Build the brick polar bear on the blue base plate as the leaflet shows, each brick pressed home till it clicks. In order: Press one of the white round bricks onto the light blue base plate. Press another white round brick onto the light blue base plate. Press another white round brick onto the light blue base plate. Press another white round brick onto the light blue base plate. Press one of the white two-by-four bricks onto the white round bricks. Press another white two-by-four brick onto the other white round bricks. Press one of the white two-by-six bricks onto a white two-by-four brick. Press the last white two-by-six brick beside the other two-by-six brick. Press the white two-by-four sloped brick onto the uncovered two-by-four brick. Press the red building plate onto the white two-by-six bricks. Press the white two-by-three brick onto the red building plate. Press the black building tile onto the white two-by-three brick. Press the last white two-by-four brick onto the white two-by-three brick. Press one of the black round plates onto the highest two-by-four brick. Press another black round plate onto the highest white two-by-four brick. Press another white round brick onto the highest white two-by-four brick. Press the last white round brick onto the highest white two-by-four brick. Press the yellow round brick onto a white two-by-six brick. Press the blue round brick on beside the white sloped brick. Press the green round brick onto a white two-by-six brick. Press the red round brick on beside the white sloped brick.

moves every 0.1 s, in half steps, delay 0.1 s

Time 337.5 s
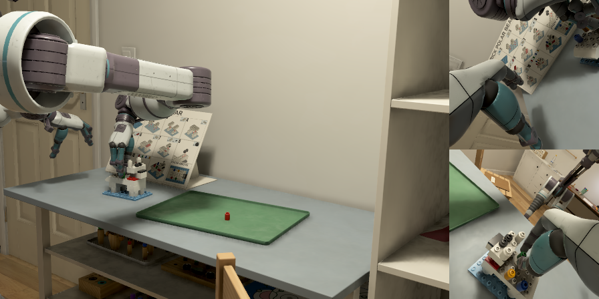C511 R411613731501600494476494403001t521543653i524574655m509555579e473534676 L359599760489588547426524437119t522514652i530370654m506370654e230564713

hold
hold
hold
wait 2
R501496503495500504500
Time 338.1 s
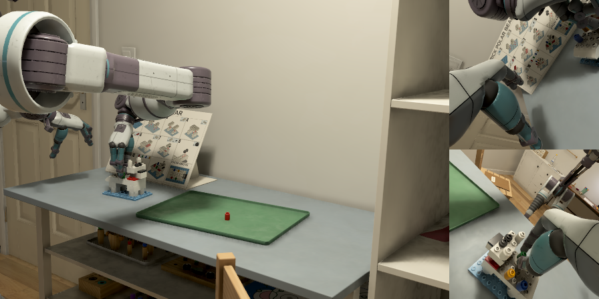C511 R410613731501600494476495403001t522543653i524574655m509555579e473534676 L359599760489588547426524437119t522514652i530370654m506370654e230564713

R502492501493500508500
R499496497501500503500
R498500492508500498500
R498500492508500498500
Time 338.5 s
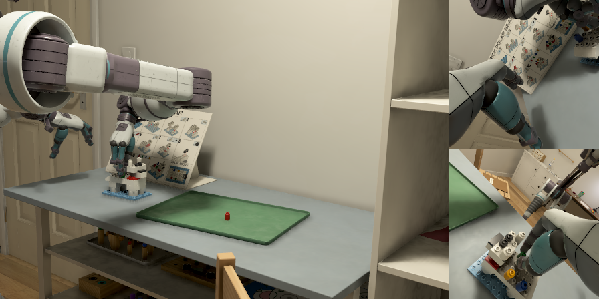C511 R410613731499600493477493403001t522543653i524574655m509555579e474535675 L359599761489588546426524437119t522514652i530370654m506370654e230564713

R499502497
hold
R501500503
R501500503497500501500
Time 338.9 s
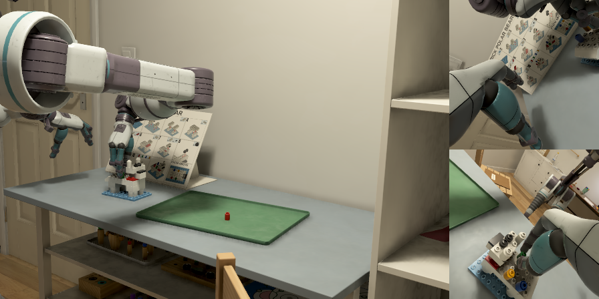C511 R410613731499600496477496403001t522543653i524574655m509555579e475535674 L359599760489588547426524437119t522514652i530370654m506370654e230564713

R501500503495500501500
R501500503495500501500
R501500503492500502500
hold
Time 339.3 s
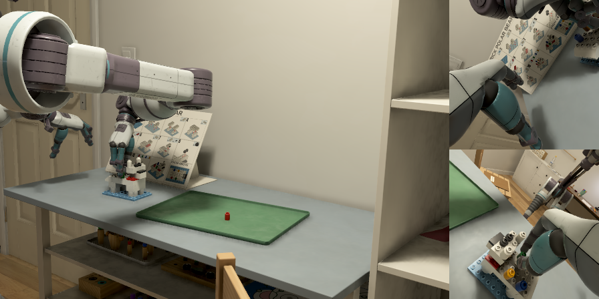C511 R410613731498600492477492403001t522543653i524574655m509555579e473536676 L359599760489588547426524437119t522514652i530370654m506370654e230564713

hold
hold
R499498495505500499500
R496494491511500497500
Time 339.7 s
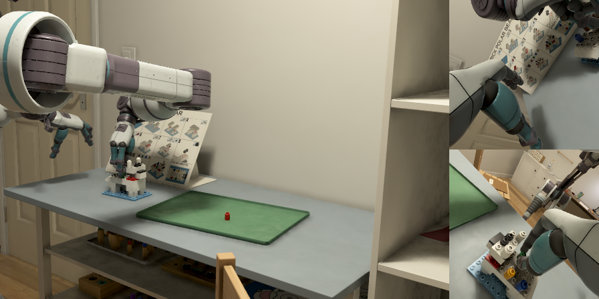C511 R410613731498600491477491403001t522543653i524574655m509555579e473536675 L359599760489588547426524437119t522514652i530370654m506370654e230564713

R498496492508500498500
R499502497
Re499494502
R501502503
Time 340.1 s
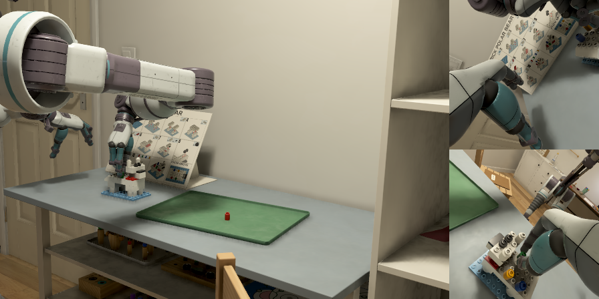C511 R410613730499600496477496403001t522543653i524574655m509555579e475535674 L359599760489588547426524437119t522514652i530370654m506370654e230564713

R502500504t501511497i502487496
R501500503497500501500
R501500503495500501500
hold
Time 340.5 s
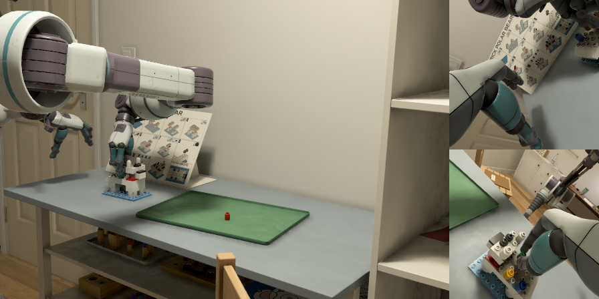C511 R410613730499600494477494403001t522543653i524574655m509555579e474535675 L359599760489588547426524437119t522514652i530370654m506370654e230564713

hold
hold
R500502500
R500506500
R500512500
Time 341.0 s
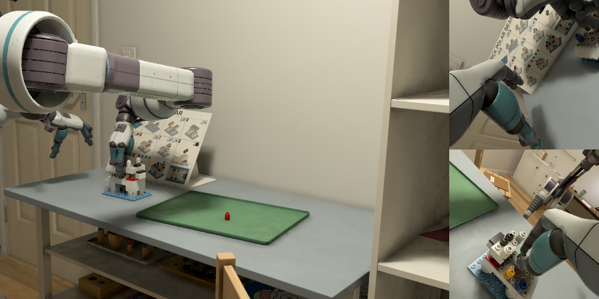C511 R410613731499600493477493403001t522543653i524574655m509555579e474535675 L359599760489588547426524437119t522514652i530370654m506370654e230564713

R500516500
hold
hold
R500512500
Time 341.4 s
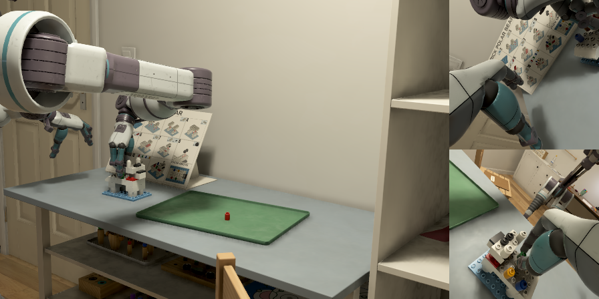C511 R410614731499600494477494403001t522543653i524574655m509555579e474535675 L359599760489588547426524437119t522514652i530370654m506370654e230564713

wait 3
R500500500t500506498i501494498
R500498500t500501500i500499500
Rt500499500i500501500
R498496499i500501500
R498476499t500499500i500501500
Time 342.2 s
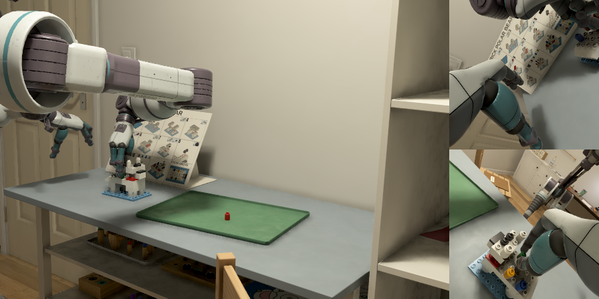C511 R410613731499600493477493403004t522541653i524575655m509555579e474535675 L359599760489588546426524437119t522514652i530370654m506370654e230564713

R504452498t500499500i500501500
R518434490500504500500t500496500i499505500m500500501e524464484
R535428477500508500500t500493500i499507500m500500502e540458468
R558438462503508499500m500499509e555464447
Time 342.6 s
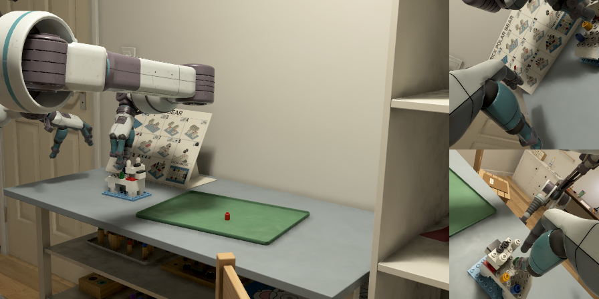C511 R412602729499600494475494403008t522539653i523578655m509555579e479528671 L359599761489588546426524437119t522514652i530370654m506370654e230564713

R578458449502508501500m500499506e567474428
R589470441500508500500t500499500m500497507e566484418
R593482439500508500500m500499505e560490415
R593488442500508500500e556486415
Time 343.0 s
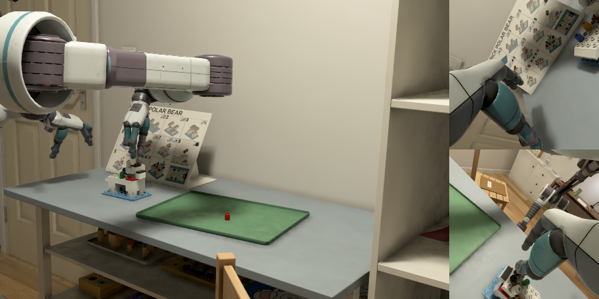C511 R430593718499600496469496405013t522534653i523583655m509553588e493524654 L359599760489588547426524437119t522514652i530370654m506370654e230564713

R592494441498506499500e549488418
R592496441498506499500m499501502e544490415
R593496442500506500500e540490414
R593500442501506498500m500501502e535494414
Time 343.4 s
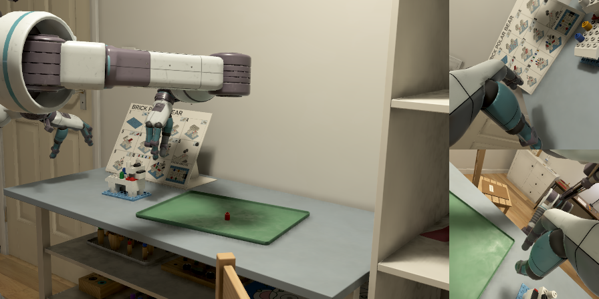C511 R450591705499600497464496407014t522534653i523583655m509553591e504521634 L359599760489588547426524437119t522514652i530370654m506370654e230564713

R593504442e530496415
R592508441500504500500e525498415
R592514441500506500500e522500417
R591522442499508497500e518498424
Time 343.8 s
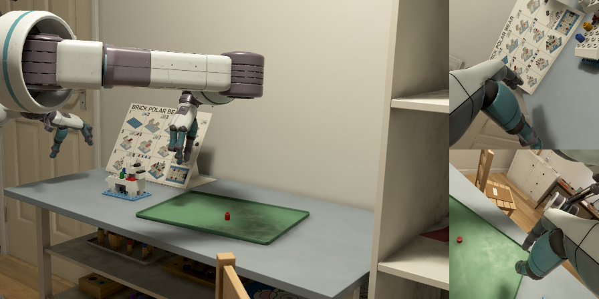C511 R470593692498600498460497408014t522534653i523583655m509554593e510521615 L359599760489588546426524437119t522514652i530370654m506370654e230564713

R588530443499508497500e514496427
R583542447501508498500
R575552452501508498500
R560564462502506497500
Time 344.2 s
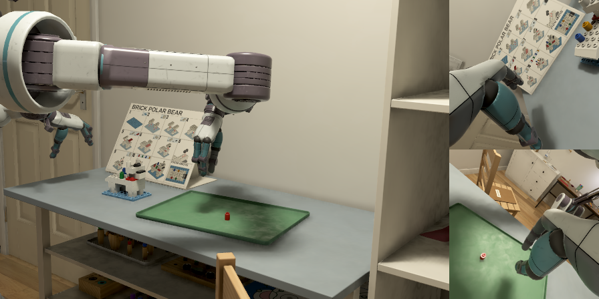C511 R489600680499600498455498411014t522534653i523583655m509554593e512522601 L359599760489588547426524437119t522514652i530370654m506370654e230564713

R544568473502506497500
R526564483
R514556492501502498500
R504544498501502498500e499506506
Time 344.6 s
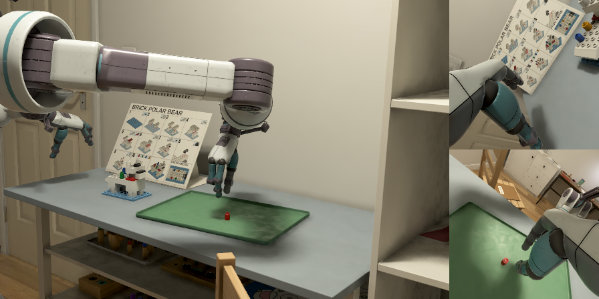C511 R498613675500600499452499413014t522534653i523583655m509554593e512525598 L359599760489588547426524437119t522514652i530370654m506370654e230564713

R501532498
R500514500
R500504500
hold
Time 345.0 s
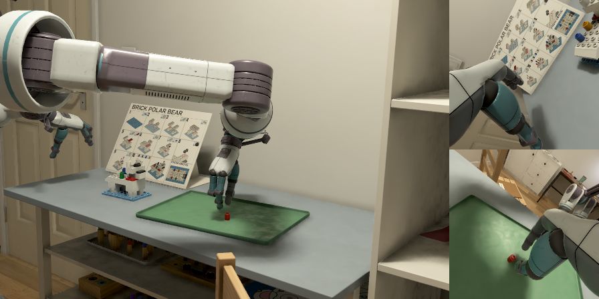C511 R498620674500600499451500413014t522534653i523583655m509554593e512526599 L359599760489588546426524437119t522514652i530370654m506370654e230564713

hold
R509504493
R517508491
R514516492
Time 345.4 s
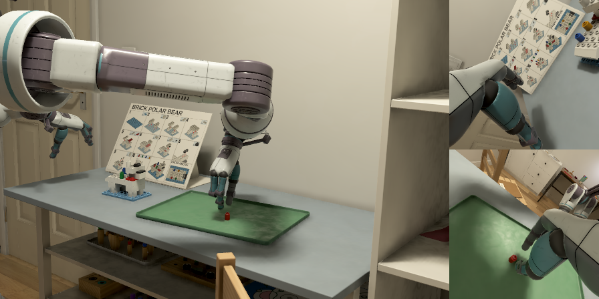C511 R500621673500600500451500413014t522534653i523583655m509554593e512526598 L359599760489588547426524437119t522514652i530370654m506370654e230564713

R507524497
R501528498
R500524500
R500518500
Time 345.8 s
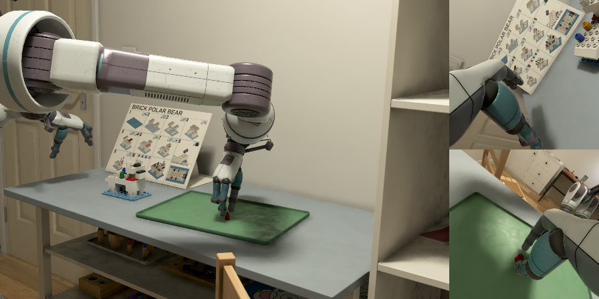C511 R501626673500600499451500413014t522534653i523583655m509554593e512528599 L359599760489588546426524437119t522514652i530370654m506370654e230564713

R500514500
R500508500
hold
hold
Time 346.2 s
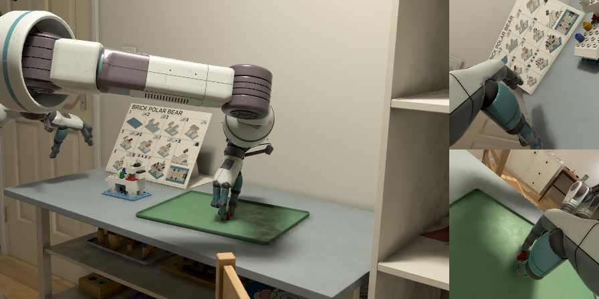C511 R501628673500600499451500413014t522534653i523583655m509554593e512529599 L359599760489588547426524437119t522514652i530370654m506370654e230564713

Rt499502500i500497500
Rt500505500i501493500
Rt500505500
Rt500505500i501493500
Rt500505500i501494500
